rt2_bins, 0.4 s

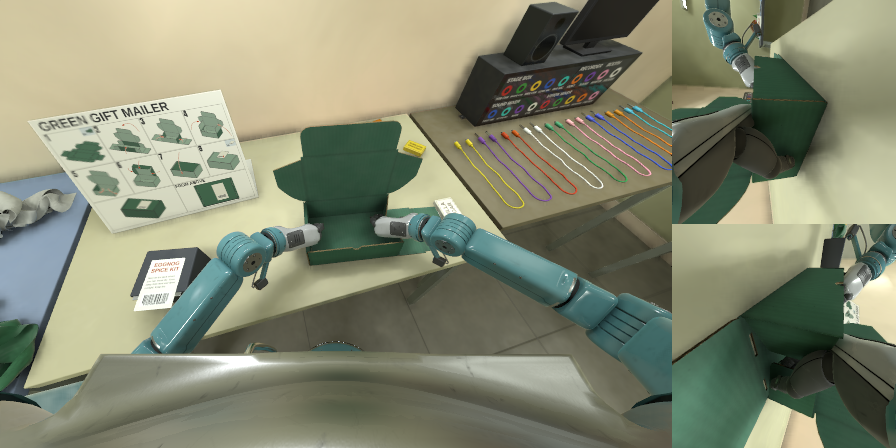R 495 -137 22, 75 -1 -66, -3 100 -5, 0, tips 15 39 125, 21 52 126, 5 50 123. L 450 78 31, 66 2 -75, -17 98 -12, 5, tips 11 -38 123, 20 -57 123, 5 -59 124. Base. Head 0 57. Camera 132 0 564, 54 0 -84, 0 -100 0

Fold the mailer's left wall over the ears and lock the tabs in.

0 128 128 128 128 128 128 255 128 128 128 128 128 128 128 128 128 128 128 128 128 128 128 255 127 128 129 128 128 128 128 128 128 128 128 128 128 128
